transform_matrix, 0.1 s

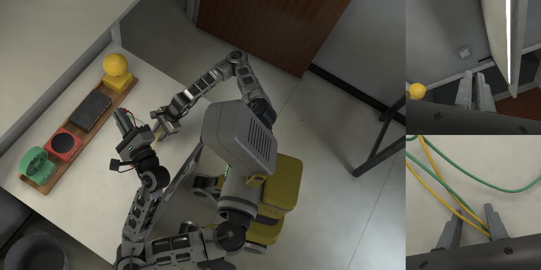R 400 -160 25, 31 36 -88, 76 -65 0, 35. L 457 29 530, 73 -68 9, -43 -36 83, 7. Base. Camera 214 473 1516, 0 -42 -91, -96 -27 12
right matrix: 0.576 0.756 0.311 0.400 0.662 -0.654 0.365 -0.160 0.479 -0.004 -0.878 0.025; gripper: 0.035
left matrix: 0.529 -0.429 0.732 0.457 0.644 -0.359 -0.676 0.029 0.553 0.829 0.086 0.530; gripper: 0.007
base: 0.000 0.000 0.000

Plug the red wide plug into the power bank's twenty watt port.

right matrix: 0.576 0.756 0.311 0.399 0.662 -0.654 0.365 -0.160 0.479 -0.004 -0.878 0.027
left matrix: 0.529 -0.428 0.732 0.457 0.644 -0.359 -0.676 0.028 0.553 0.829 0.086 0.530; gripper: 0.000
